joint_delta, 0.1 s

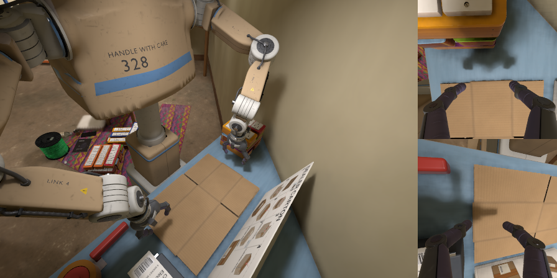R joints 77 38 -125 98 -35 -7 54, 321 -227 93, -1 26 -97, -1 97 26, 57, tips 0 -37 146, 0 36 147. L joints 76 8 -124 81 -61 -10 -14, 344 195 85, -1 16 -99, 100 1 -1, 80, tips 0 49 146, 0 -48 146. Torso joints 722. Base. Camera 579 -340 741, -42 58 -70, 76 64 7

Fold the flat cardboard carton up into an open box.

R457478500448530500477499i500500500 L457470488425506488474499t500500500i500500500 B500500500
